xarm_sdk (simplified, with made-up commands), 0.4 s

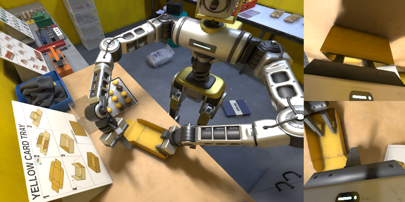R 559 -64 82, -4 50 -87, 98 17 6, 0. L 441 24 18, 10 -53 -84, 98 17 0, 44. Base. Camera 669 180 689, -47 -40 -79, -60 80 -4
right.set_servo_cartesian([559.5, -63.7, 82.0, 176.1, -29.8, 101.9])
right.set_gripper_position(0)
left.set_servo_cartesian([441.5, 23.8, 18.0, 179.8, 32.6, 100.0])
left.set_gripper_position(341)
base.move(0.0, 0.0, 0.0)

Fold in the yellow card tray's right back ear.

right.set_servo_cartesian([562.2, -64.9, 70.9, 176.2, -29.8, 101.9])
left.set_servo_cartesian([441.1, 24.1, 9.9, 180.0, 32.0, 100.1])
